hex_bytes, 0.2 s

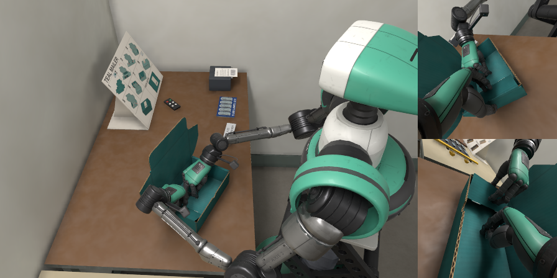R -71 1013 722, -13 98 -13, -73 -18 -66, 0, tips 14 51 117, 24 44 123, 3 52 122, -10 42 60, -22 41 54. L -118 964 629, 2 100 2, -44 3 -90, 36, tips 15 -13 125, 23 -63 125, 6 -66 124, -10 -40 65, -21 -40 58. Base. Camera 1028, -1 71 71, 100 2 0

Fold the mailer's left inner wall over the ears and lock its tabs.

800800800800800800FFF8008008008008008008008008008008008008008008008028148327357FA80DBBA8008008007F981E7F77FF8287F38008008008078017EC800800800
